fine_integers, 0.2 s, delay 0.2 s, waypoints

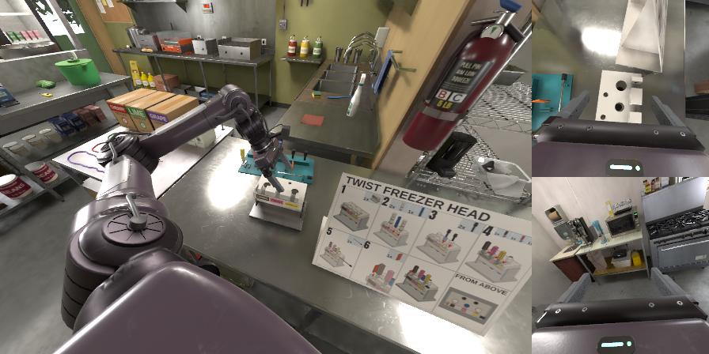R 111 -655 452, 49 -83 -26, -87 -44 -24, 110. L 489 287 196, 21 -52 -83, -93 -38 0, 110. Base. Head 40 44. Camera 116 54 613, 55 47 -69, 65 -76 0
11084,-65516,45213,17416,-13073,15388,11000,48907,28714,19622,22611,-15148,6930,11000,0,0,0,7020,7648

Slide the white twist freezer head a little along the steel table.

10989,-65579,45176,17410,-13090,15403,11000,49261,27838,17213,22617,-15185,6926,11000,-12,14,9,6996,7647
